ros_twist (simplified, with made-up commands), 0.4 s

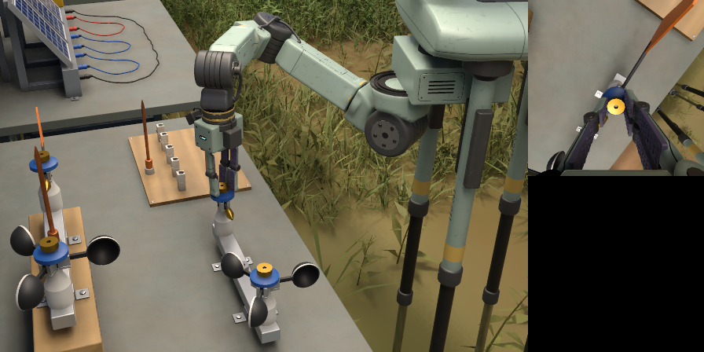R 616 160 152, 0 0 -100, -72 -70 0, 27. Base. Camera 587 1330 859, -4 -86 -51, -100 5 -1

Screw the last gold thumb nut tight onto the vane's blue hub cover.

twist: {linear: {x: -0.001, y: -0.001, z: 0.017}, angular: {x: 0.00, y: -0.01, z: 0.01}}
gripper: {position: 0.036}
cmd_vel: {linear: {x: 0.000, y: 0.000}, angular: {z: 0.000}}
